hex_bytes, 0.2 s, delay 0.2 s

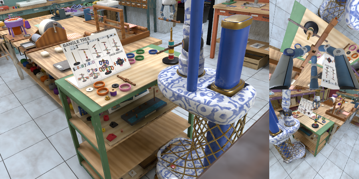R 202 377 1533, -2 100 0, -76 -1 -66, 27, tips 0 -20 146, 19 12 146, -20 11 146. Base. Camera 1560, -4 51 86, 100 7 0

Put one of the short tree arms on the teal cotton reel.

8077C881B800800800E8D800800800800800800800800800800800800
